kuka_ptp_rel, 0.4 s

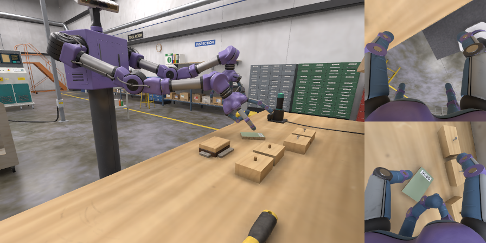R joints 57 -18 37 6 -65 111, 910 -6 74, 63 13 -77, 20 -98 0, 85, tips 0 -57 179, 110 0 179, 0 47 184, 26 0 114. L joints 64 1 48 52 -150 141, 764 306 161, -3 15 -99, -11 -98 -15, 195, tips 0 110 179, 110 0 179, 0 -110 179, -110 0 179. Camera 885 -952 321, -32 91 -26, 94 33 0

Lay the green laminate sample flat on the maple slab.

R: PTP_REL {A1 0.79, A2 0.34, A3 -5.86, A4 -2.58, A5 6.04, A6 -0.14}
R: GRIP(89.5)
R: SET_middle({middle_x 0.0, middle_y 1.6, middle_z -2.3})
